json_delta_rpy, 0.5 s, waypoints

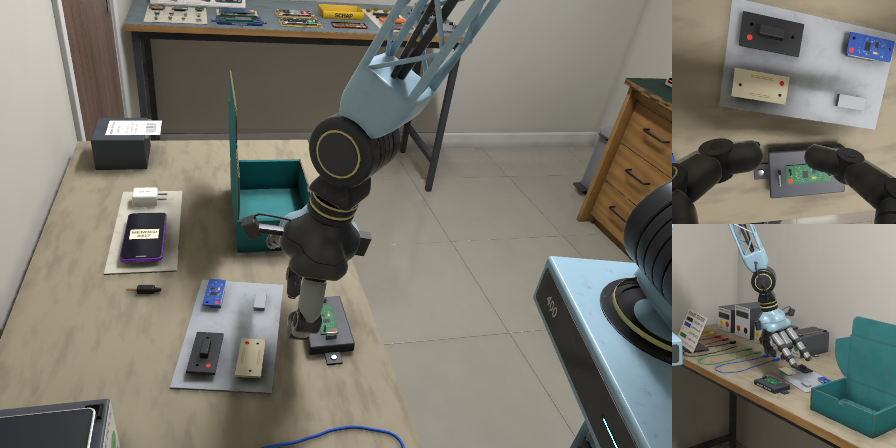R 522 -86 85, 21 -5 -98, 14 -99 8, 36, tips 0 -31 158, 30 125 157, 0 28 160, -30 124 157. Base. Camera 504 498 624, -4 -83 -55, -100 -1 9

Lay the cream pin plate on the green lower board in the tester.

{"arm": {"position": {"x": 29.5, "y": 29.9, "z": -5.2}, "rotation": {"roll": -5.8, "pitch": 5.2, "yaw": 44.9}, "thumb": {"thumb_x": 0.0, "thumb_y": -0.2, "thumb_z": 0.3}, "index": {"index_x": 0.0, "index_y": -0.2, "index_z": 0.2}, "middle": {"middle_x": 0.0, "middle_y": 0.1, "middle_z": -0.1}, "ring": {"ring_x": 0.0, "ring_y": 0.2, "ring_z": -0.2}}, "base": {"forward": -0.2, "left": 0.0, "turn_left": 0.0}}
